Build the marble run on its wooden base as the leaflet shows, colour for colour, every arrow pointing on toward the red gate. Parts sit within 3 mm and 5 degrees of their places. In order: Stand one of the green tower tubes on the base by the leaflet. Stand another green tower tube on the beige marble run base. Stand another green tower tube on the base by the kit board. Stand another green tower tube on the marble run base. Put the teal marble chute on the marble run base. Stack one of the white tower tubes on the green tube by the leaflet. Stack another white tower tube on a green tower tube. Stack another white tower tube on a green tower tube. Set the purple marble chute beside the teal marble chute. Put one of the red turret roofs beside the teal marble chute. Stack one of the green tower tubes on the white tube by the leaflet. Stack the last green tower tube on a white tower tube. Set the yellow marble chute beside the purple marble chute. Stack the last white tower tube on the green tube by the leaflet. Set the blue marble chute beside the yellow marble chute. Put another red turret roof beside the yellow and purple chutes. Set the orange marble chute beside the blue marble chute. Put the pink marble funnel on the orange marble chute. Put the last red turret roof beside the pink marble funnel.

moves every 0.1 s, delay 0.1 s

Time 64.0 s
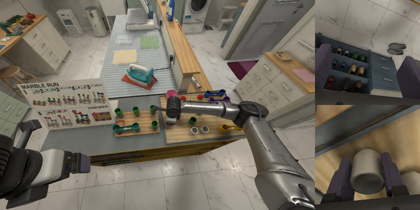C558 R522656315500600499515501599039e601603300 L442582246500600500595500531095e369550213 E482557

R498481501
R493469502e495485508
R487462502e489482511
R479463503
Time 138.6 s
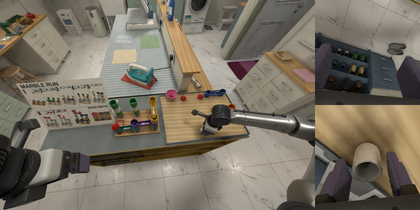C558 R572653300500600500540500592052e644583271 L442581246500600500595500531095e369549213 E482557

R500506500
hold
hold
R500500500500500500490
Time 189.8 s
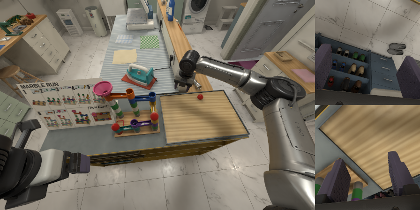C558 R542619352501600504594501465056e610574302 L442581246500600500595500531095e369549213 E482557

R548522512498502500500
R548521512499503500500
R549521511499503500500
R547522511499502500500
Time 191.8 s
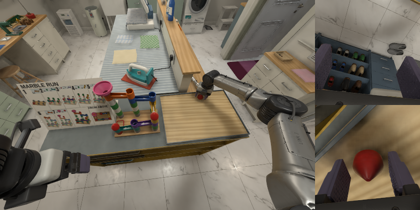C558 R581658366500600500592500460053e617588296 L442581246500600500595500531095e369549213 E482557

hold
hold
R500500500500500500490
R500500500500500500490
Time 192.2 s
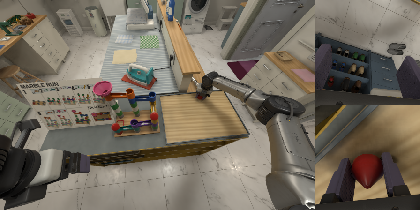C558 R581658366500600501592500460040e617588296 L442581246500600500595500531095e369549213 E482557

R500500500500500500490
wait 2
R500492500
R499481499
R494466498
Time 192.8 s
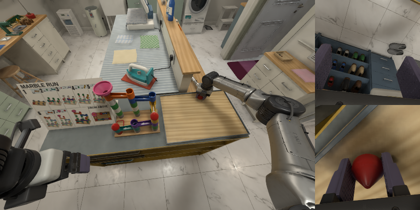C558 R581656366500600501592500460040e618587296 L442581246500600500595500531095e369549213 E482557

R488456496e506480500
R479453493e502478503
R471456489
R463462486
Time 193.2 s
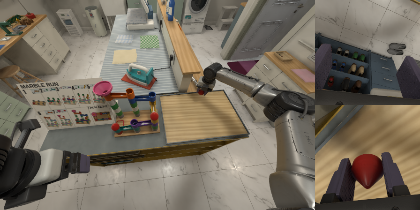C558 R574637363500600501592500460040e620579296 L442581246500600500595500531095e369549213 E482557

R458468485
R454474484
R452478483
R451479482
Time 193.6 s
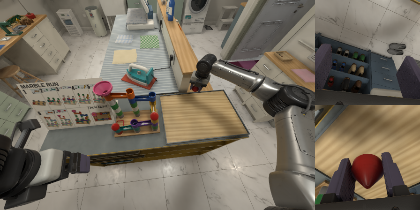C558 R556624356500600501592500460040e614575300 L442581246500600500595500531095e369549213 E482557

R451481482e475492514
R451481483e473490514
R451480483e470491514
R451480482e468493513
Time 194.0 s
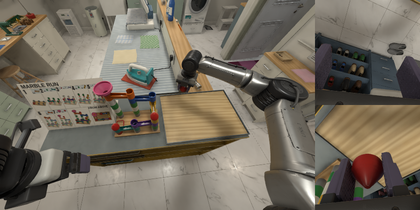C558 R534615348500600501592500460040e602572306 L442581246500600500595500532095e369549213 E482557

R451480482e465491513
R451481483
R452481483
R451479483
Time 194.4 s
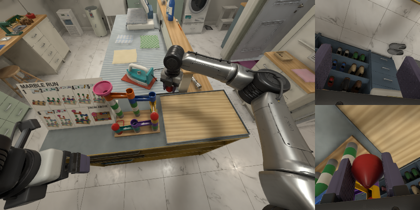C558 R513606340500600500592500460040e586568311 L442581246500600500595500532095e369549213 E482557

R451480482
R451480482e457487504
R452481482e456486502
R455482484e460487499
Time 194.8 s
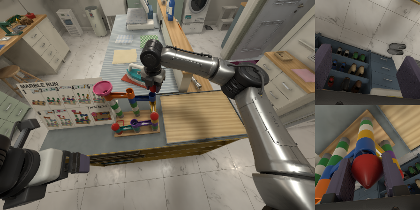C558 R491598332500600500592500460040e567563313 L442581246500600500595500531095e369549213 E482557

R461485486
R473489490
R484493494
R493497498
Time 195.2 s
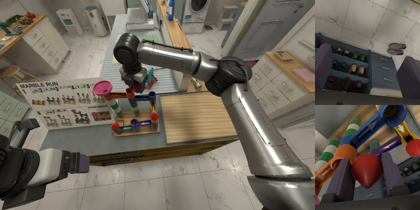C558 R477591327500600500592500460040e555559312 L442580246500600500595500532095e369549213 E482557

hold
R500500500
hold
hold
R494500502
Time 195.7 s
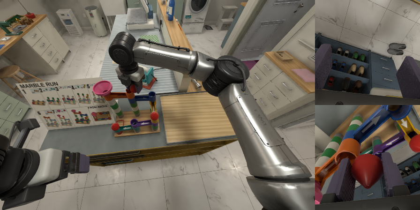C558 R475591327500600500592500460040e555559312 L442580246500600500595500531095e369549213 E482557

R487501504
R481502506
R481503506
R487506504
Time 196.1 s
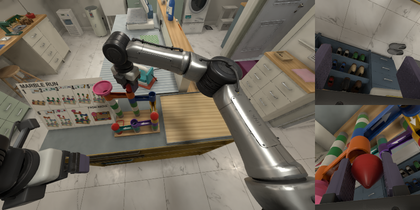C558 R469592329500600500592500460040e547559310 L442580246500600500595500531095e369549213 E482557

R495509502
R499510501
R500509501
R500508500
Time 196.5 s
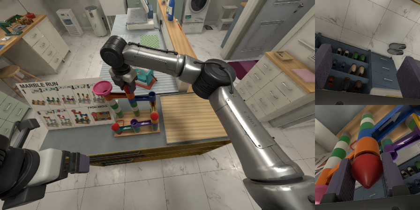C558 R467596329500600500592500460040e546561310 L442580246500600500595500531095e369549213 E482557

R500507500
hold
R500501500
hold
hold
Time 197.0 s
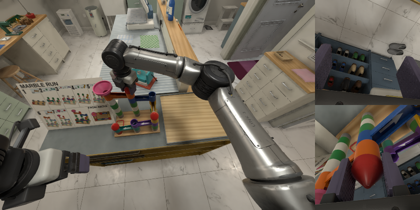C558 R467597329500600500592500460040e546562310 L442580246500600500595500531095e369549213 E482557

R501501500500500500516
hold
hold
R500501500
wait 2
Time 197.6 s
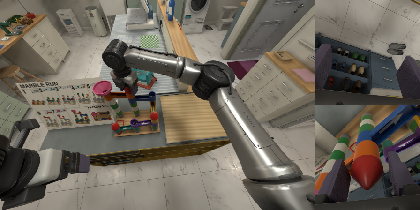C558 R467598329500600500592500460056e546562310 L442580246500600500595500532095e369549213 E482557

hold
hold
R500491500
R500482500
R504474498
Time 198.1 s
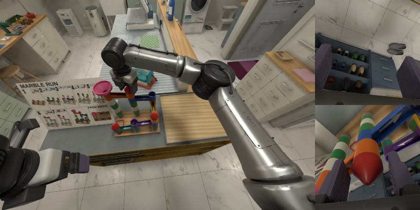C558 R467594329500600501592500460056e546560310 L442580246500600500595500532095e369549213 E482557

R509471496e508482500
R519478492
R529490487
R541499482
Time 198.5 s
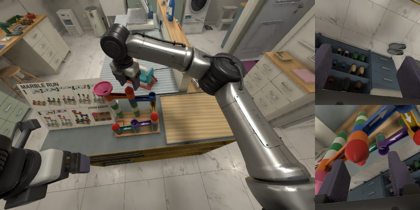C558 R475585326500600501592501460056e554556311 L442581246500600500595500531095e369549213 E482557

R548501478e552496503
R551502477e555490499
R551503477e554494496
R547504479
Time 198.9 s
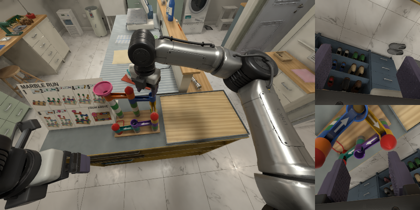C558 R496586316500600501592501460056e577554311 L442581246500600500595500531095e369549213 E482557

R542503481
R530502487
R518501492
R508500496
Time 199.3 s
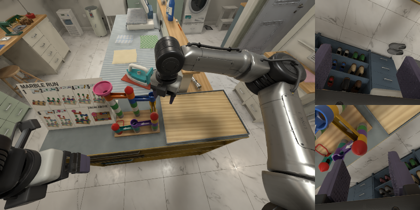C558 R510587310500600501592501460056e590556309 L442581246500600500595500531095e369549213 E482557

hold
hold
hold
hold
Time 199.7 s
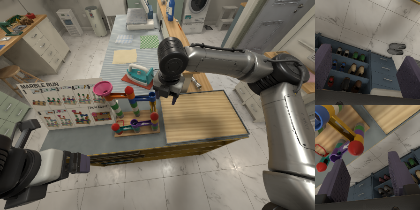C558 R511587310500600500592500460056e591556309 L442581246500600500595500532095e369549213 E482557

hold
hold
hold
hold
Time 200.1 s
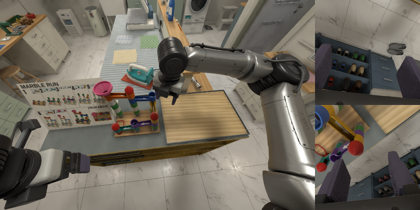C558 R511587310500600500592500460056e591556309 L442581246500600500595500531095e369549213 E482557

done
